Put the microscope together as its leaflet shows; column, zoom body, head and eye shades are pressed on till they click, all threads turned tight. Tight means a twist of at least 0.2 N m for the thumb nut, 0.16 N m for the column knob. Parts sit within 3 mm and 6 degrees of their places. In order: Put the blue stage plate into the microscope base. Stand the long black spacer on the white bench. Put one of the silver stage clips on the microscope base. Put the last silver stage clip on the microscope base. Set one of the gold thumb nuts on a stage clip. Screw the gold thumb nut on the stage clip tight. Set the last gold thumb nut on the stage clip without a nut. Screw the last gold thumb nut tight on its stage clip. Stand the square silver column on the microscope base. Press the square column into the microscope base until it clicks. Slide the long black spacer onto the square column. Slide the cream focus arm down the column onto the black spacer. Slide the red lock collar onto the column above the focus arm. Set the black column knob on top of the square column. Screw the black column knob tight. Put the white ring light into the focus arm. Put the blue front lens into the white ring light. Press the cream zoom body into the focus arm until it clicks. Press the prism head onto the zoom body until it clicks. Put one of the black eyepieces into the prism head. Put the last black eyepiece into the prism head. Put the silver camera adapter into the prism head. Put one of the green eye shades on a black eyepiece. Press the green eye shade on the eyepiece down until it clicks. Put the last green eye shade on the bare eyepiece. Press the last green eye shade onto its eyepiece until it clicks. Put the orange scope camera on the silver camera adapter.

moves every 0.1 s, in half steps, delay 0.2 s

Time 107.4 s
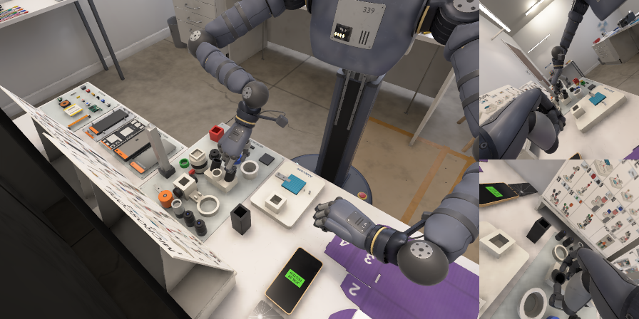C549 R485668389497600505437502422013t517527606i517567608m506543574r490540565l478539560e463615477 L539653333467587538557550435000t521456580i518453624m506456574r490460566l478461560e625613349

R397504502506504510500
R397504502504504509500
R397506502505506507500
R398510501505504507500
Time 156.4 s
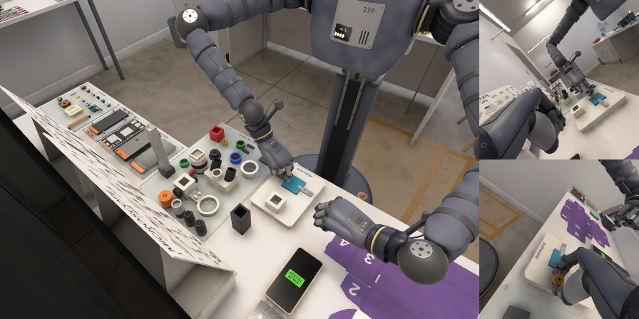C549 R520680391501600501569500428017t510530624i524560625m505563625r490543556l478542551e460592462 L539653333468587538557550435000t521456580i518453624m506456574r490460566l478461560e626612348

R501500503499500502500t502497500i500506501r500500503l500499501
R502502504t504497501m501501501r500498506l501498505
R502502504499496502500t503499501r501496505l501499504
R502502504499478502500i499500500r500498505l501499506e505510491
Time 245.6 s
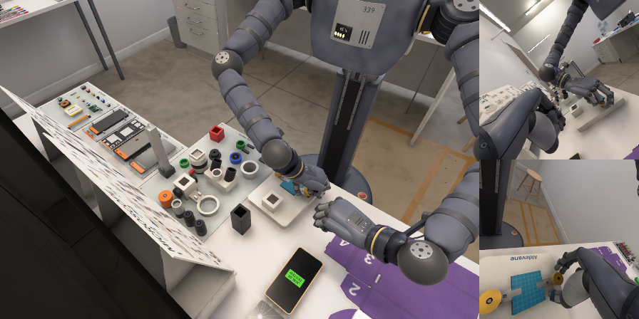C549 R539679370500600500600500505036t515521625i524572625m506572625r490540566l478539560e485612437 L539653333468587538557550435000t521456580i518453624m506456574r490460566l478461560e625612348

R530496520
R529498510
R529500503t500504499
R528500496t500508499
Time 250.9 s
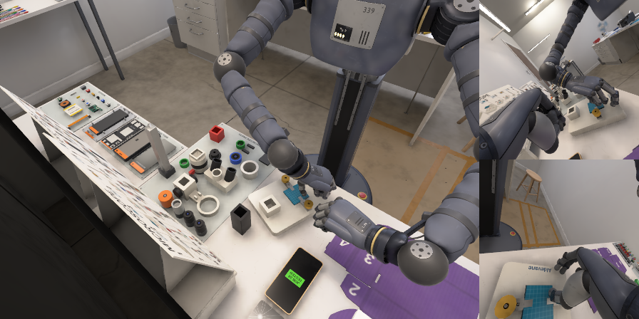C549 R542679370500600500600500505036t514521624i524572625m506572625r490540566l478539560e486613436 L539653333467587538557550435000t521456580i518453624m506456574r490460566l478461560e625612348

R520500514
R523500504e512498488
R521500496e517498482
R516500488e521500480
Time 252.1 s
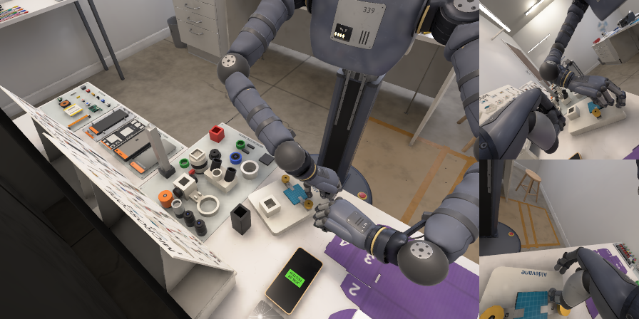C549 R546679368500600500600500505036t514521624i524572625m506572625r490540566l478539560e489613433 L539653333468587538557550435000t521456580i518453624m506456574r490460566l478461560e625612348

R490500522
R498500524
R507500523
R515502518
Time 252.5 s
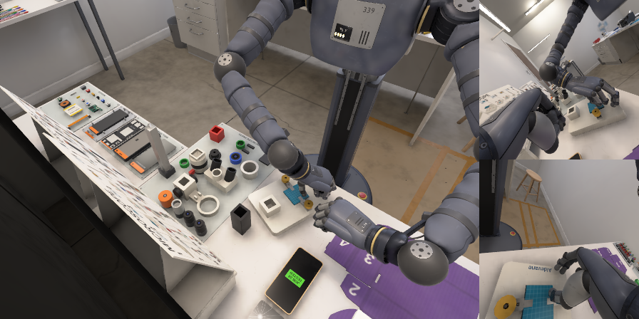C549 R542679370500600500600500505036t514521624i524572625m506572625r490540566l478539560e486613436 L539653333467587538557550435000t521456580i518453624m506456574r490460566l478461560e625612348

R519502511
R520502505
R522500499e515496483
R519500491
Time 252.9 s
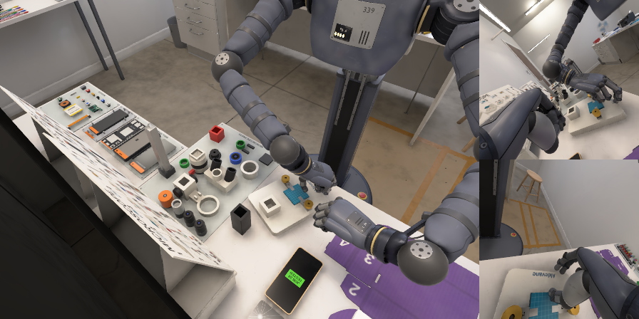C549 R545679373500600500600500505036t514521624i524572625m506572625r490540566l478539560e485613437 L539653333468587538557550435000t521456580i518453624m506456574r490460566l478461560e625612348

R512500484
R504502481
R497500482
R487500486
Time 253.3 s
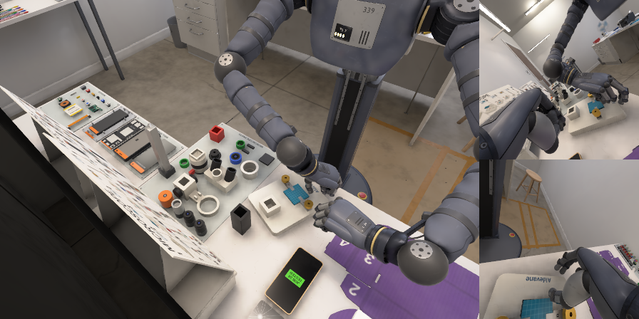C549 R548679371500600500600500505036t514521624i524572625m506572625r490540566l478539560e487613434 L539653333468587538557550435000t521456580i518453624m506456574r490460566l478461560e625612348

R482500492
R478502499
R475502504
R472502516
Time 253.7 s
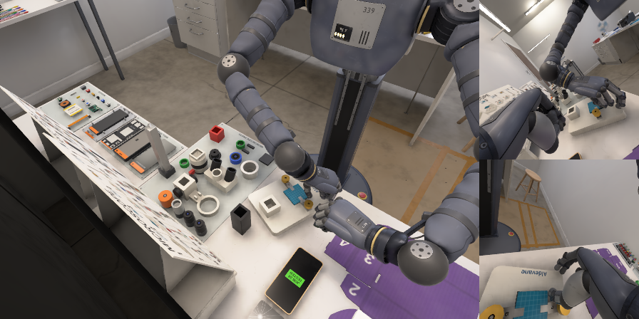C549 R546679368500600500600500506036t514521624i524572625m506572625r490540566l478539560e489613433 L539653333467587538557550435000t521456580i518453624m506456574r490460566l478461560e625612348

R471502525
R482502519
hold
hold
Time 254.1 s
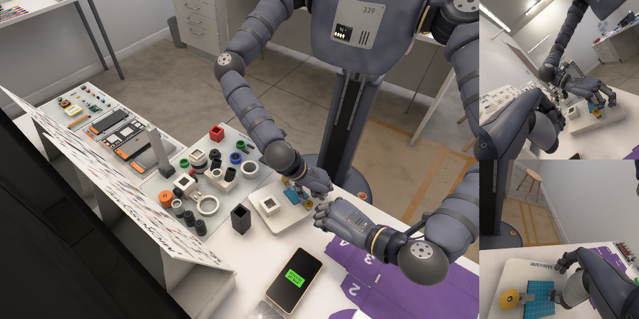C549 R540679370500600500600500505036t514521624i524572625m506572625r490540566l478539560e485613436 L539653333467587538557550435000t521456580i518453624m506456574r490460566l478461560e625612348

hold
R501502503
Rt501503500i500497500m500496500
Rt501504500i500496500m500495500
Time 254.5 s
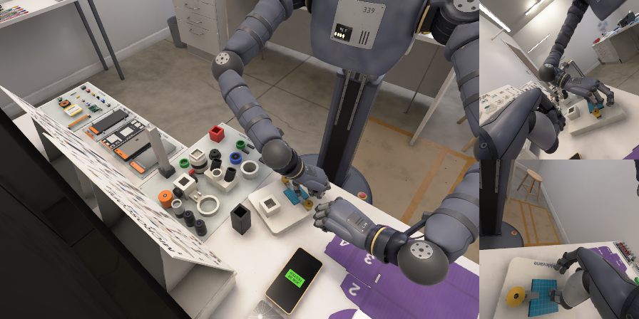C549 R539679370500600500600500505036t514521624i524572625m506572625r490540566l478539560e485613437 L539653333467587538557550435000t521456580i518453624m506456574r490460566l478461560e625612348

Ri500496500m500495500
Rt500503500i500496500m500495500
Rt500503500i500496500m500495500
Ri500496500m500495500
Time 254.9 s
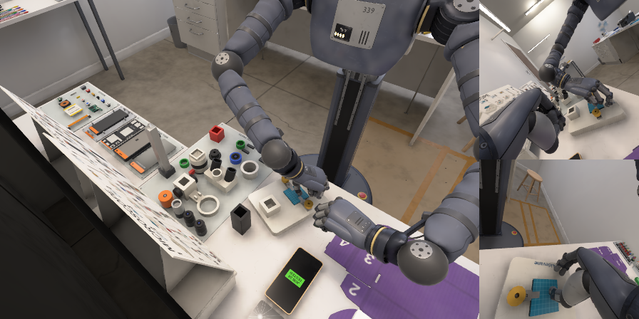C549 R539680371500600500600500505029t515525624i524569625m506568625r490540566l478539560e485613437 L539653333468587538557550435000t521456580i518453624m506456574r490460566l478461560e625612348

Rt500503500i500496500m500495500
Rt500503500i500496500m500495500
Rt500503500i500496500m500495500
Rt500503500i500496500m500495500
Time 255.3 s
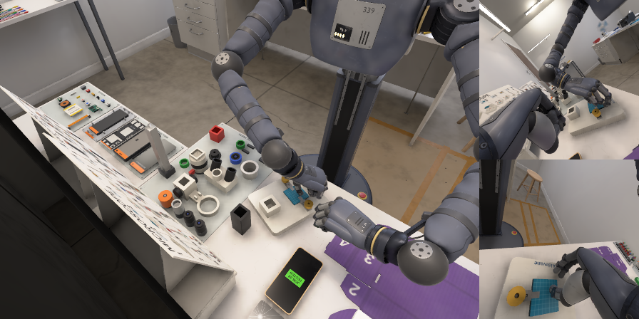C549 R539680371500600500600500505020t515527624i524564625m506562625r490540566l478539560e485613437 L539653333468587538557550435000t521456580i518453624m506456574r490460566l478461560e625612348

Rt500503500i500496500m500495500
Rt500504500i500496500m500495500
Ri500496500m500495500
Rt500504500i500495500
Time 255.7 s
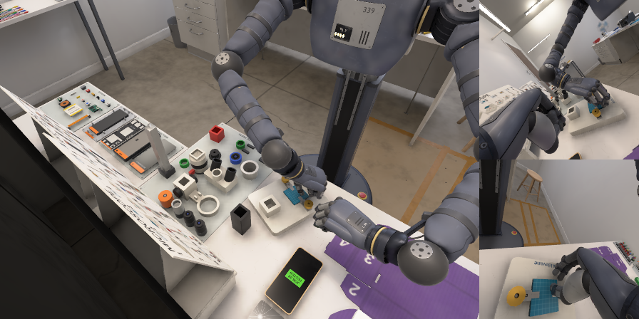C549 R539680370500600500600500505011t515531624i524559625m506555625r490540566l478539560e485613437 L539653333468587538557550435000t521456580i518453624m506456574r490460566l478461560e625612348

Rt499504500i500495500
Rt499504500i500495500
Rt500504500
Rt500504500
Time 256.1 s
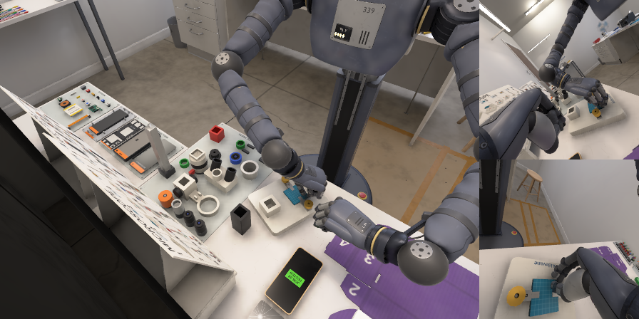C549 R539680370500600500600500505002t515536624i524554625m506551625r490540566l478539560e485613437 L539653333468587538557550435000t521456580i518453624m506456574r490460566l478461560e625612348

Rt500504500
Rt500504500
Rt500503499i499498499m500498499l500500499
R501500503500508500500t501512495i498493497m499494496r500500498l501501498
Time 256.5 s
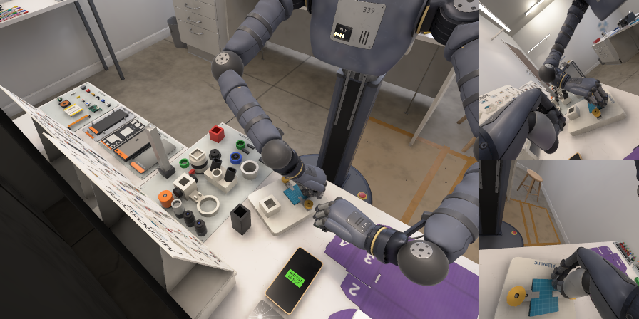C549 R539680370500600500600500505000t515540624i524551626m506551626r490540566l478539560e485613437 L539653333468587538557550435000t521456580i518453624m506456574r490460566l478461560e625612348

R501500503500542500500t502515494i498492497m499492496r500500497l501501497e479498520
R501500503500576500500t501505498i500497499m500497498r500500497
R501500503498564499500t501502500i500499500m500499500r500500497l500500497
R502500504498528499500r500500497
